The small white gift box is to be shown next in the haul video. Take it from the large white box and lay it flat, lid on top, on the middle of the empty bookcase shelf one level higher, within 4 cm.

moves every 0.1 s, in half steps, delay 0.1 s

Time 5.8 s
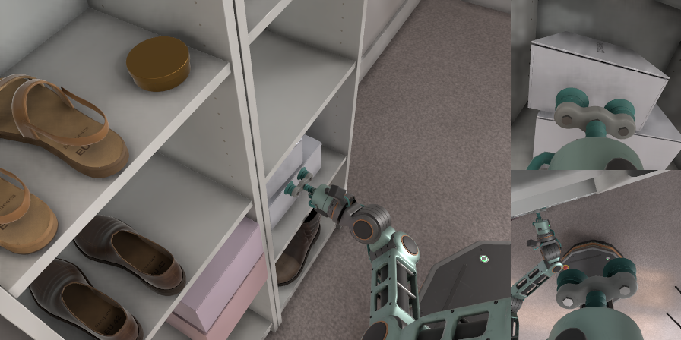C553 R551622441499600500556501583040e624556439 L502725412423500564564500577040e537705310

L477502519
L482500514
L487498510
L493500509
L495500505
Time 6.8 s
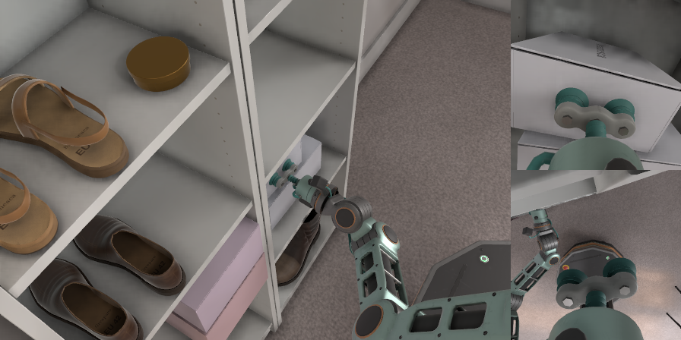C553 R551622441499600500556501583040e624556439 L495725418424500565565501576000e535702315

L504478497
L507478495
L509480493
L507488495
hold
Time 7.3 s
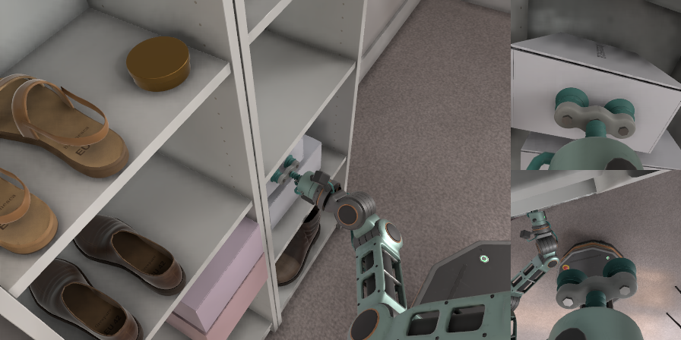C553 R551622441499600500556501583040e624556439 L496721417424501565565501576000e534701313

hold
L515496492
L535492480e514512484
L553488469e519518476
L566486462502498502500
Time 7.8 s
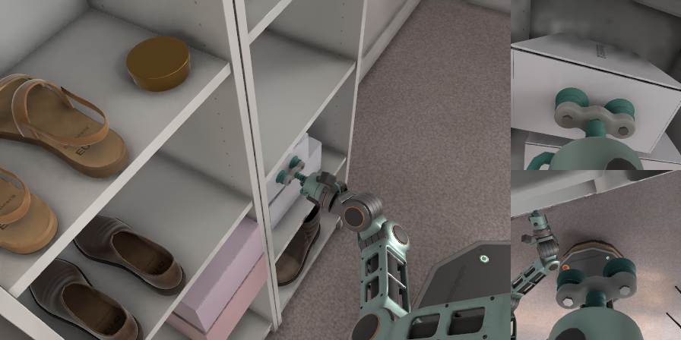C553 R551622441499600500556501583040e624556439 L502719414424501564564501576000e536703309

L577486456502496500500e538530473
L585484453e566544460
L590480449502498502500e587548453
L590478449501496504500e599546453
L590478449e609540452
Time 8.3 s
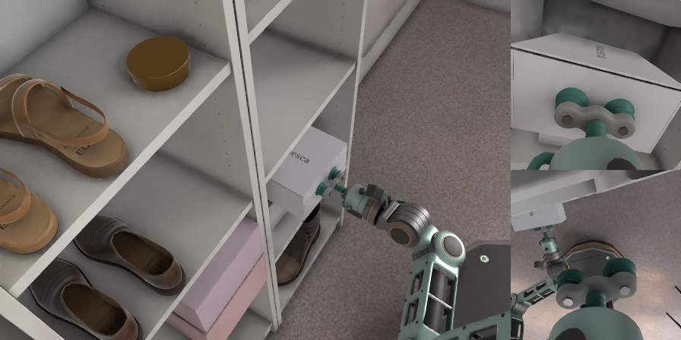C553 R551622441499600500556501583040e624556439 L522715402422501563563500578000e549712301

L588476449504496503500e618532451
L585468451503496504500e621522454
L583462455503496506500e623512456
L576450460507496509500e610502462
L565436466509496511500e593496472
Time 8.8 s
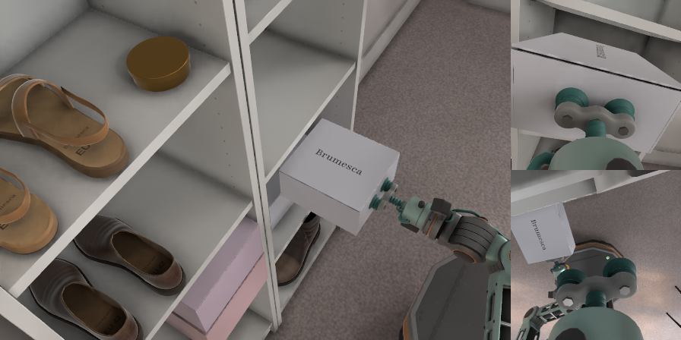C553 R551622441499600500556501583040e624556439 L548706387419497559559501581000e587719285

L549424478512496516500e560494488
L532416490514498518500e526498505
L509418505513500520500e497504520
L487426518513498520500e479506536
L467436532510498515500
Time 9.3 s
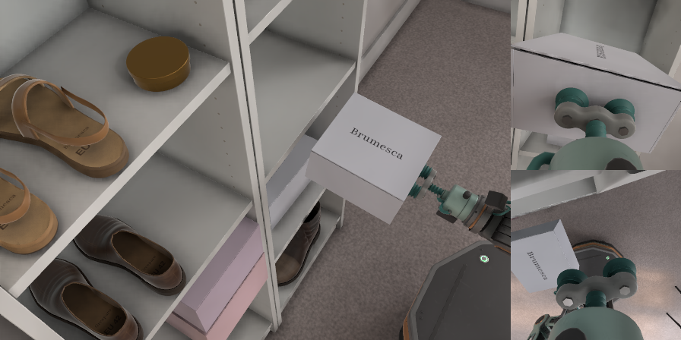C553 R551622441499600500556501583040e624556439 L557685383419479555556500583000e594719288

L452442544507500511500
L437448552
L430454555500500498500
L426458559495500491500
L423466560493500489500
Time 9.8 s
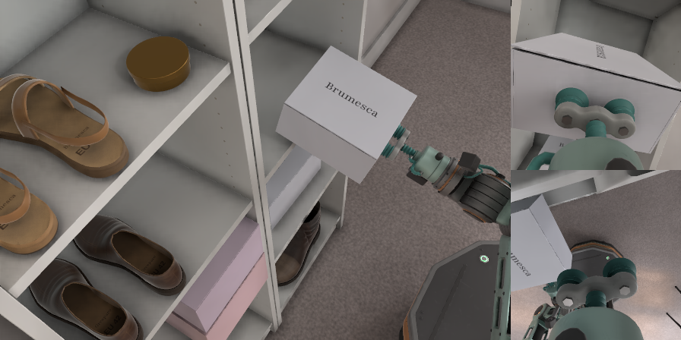C553 R551622441499600500556501583040e624556439 L543671395420473553556500583000e584720304

L419476562492500487500
L417486561490502487500
L419494562490502487500
L422502558492500485500e432468555
L431508551494500487500e436468542
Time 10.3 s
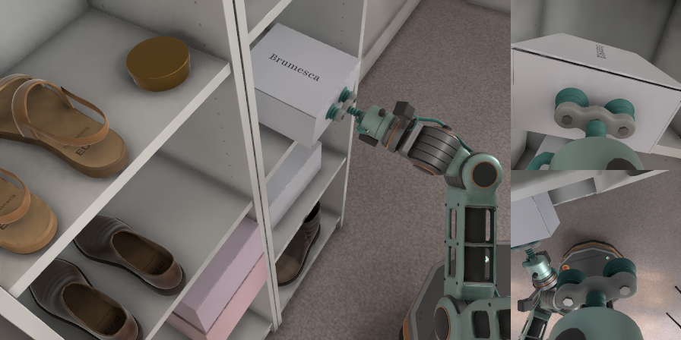C553 R551622441499600500556501583040e624556439 L521665413418488556556501583000e571714325

L440510542493500491500e454474530
L456510530495500493500e459478519
L471508518497500494500e458480509
L485512510e472490500
L496516503
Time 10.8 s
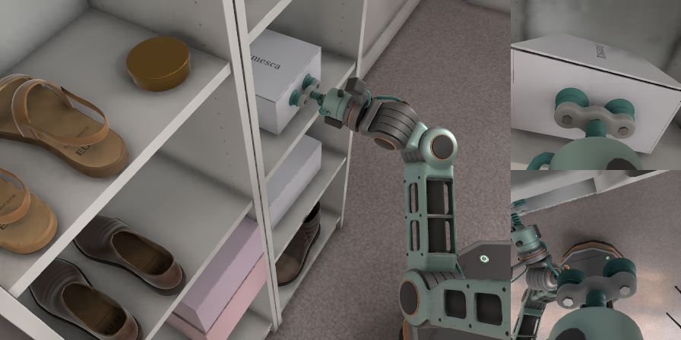C553 R551622441499600500556501583040e624556439 L507667423417500556556500583000e557707333

L500516500
L500512498
hold
L498506500
hold
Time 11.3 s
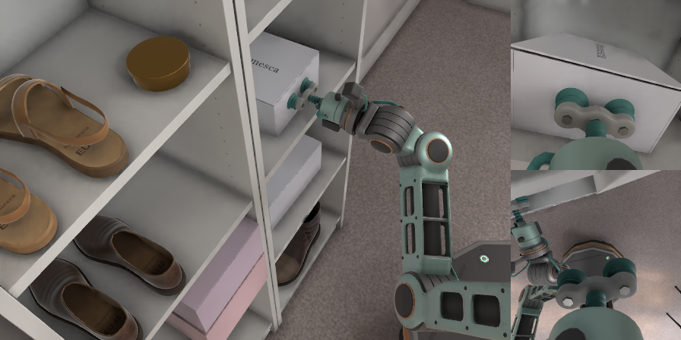C553 R552622440499600500556501583040e624556439 L506670424417499556556500583000e555707331

hold
L498504500498500498530
L498502500
hold
hold
L504498499
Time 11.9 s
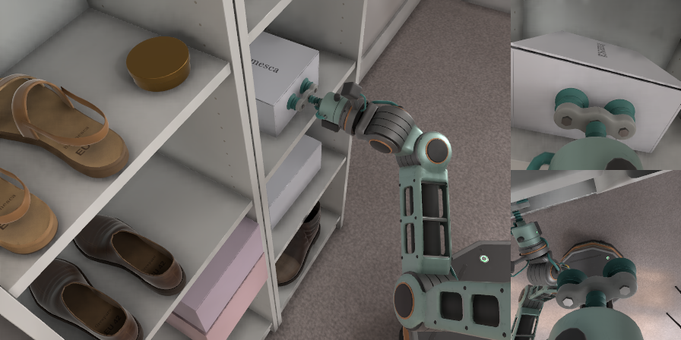C553 R551622441499600500556501583040e624557439 L506670424417500556556501583040e555707331

L509498495
L522500487
L535500477
L549496468
L558494461e544516490
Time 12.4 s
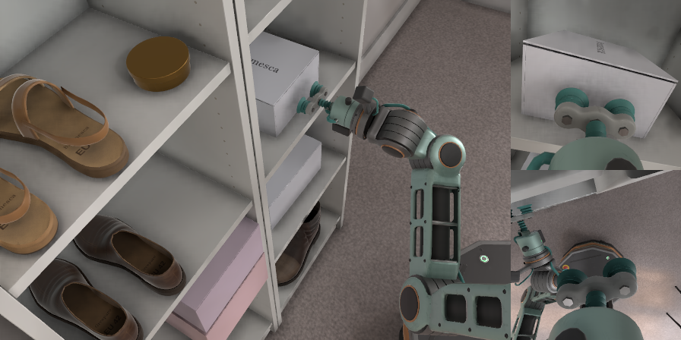C553 R551622441499600500556501583040e624556439 L514670419417500556556500583040e560710329

L558490461e556518491
L553490465e545514494
L540492473e525508497
L526494483e504500501
L513496492e496498501
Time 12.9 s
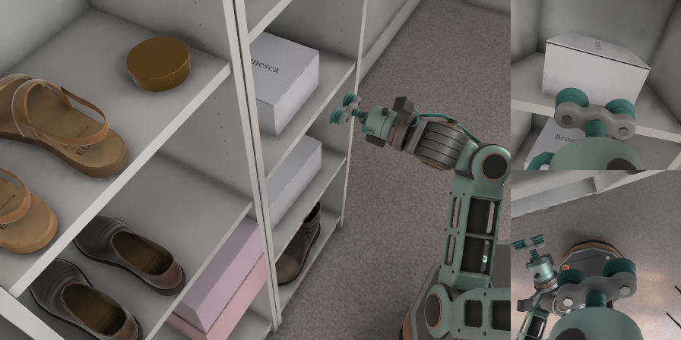C553 R551622441499600500556501583040e624556439 L526668410417500556556500583040e568713328

hold
L500500500
hold
hold
hold
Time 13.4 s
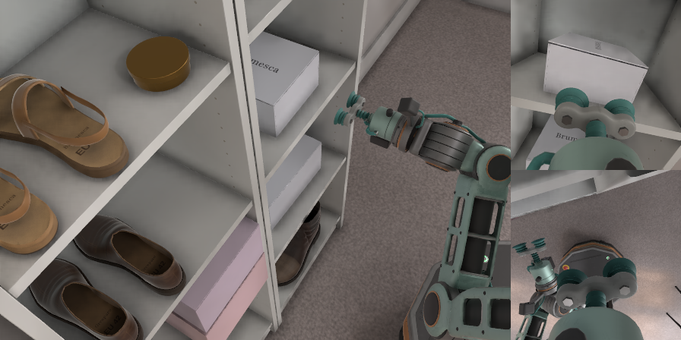C553 R551622441499600500556501583040e624556439 L527667410417500556556500583040e568712328

hold
hold
hold
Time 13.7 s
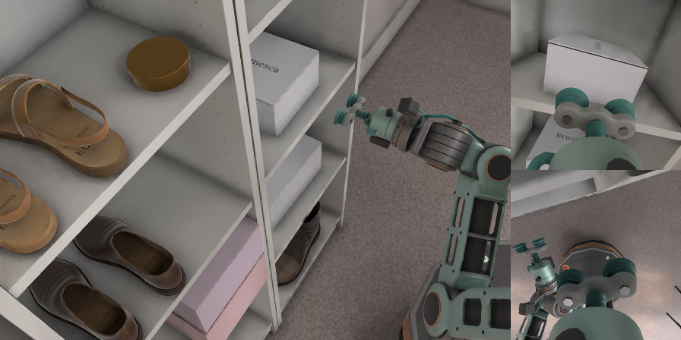C553 R551622441499600500556501583040e624556439 L527667410417500556556500583040e568712328

hold
hold
hold
hold
hold
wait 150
done
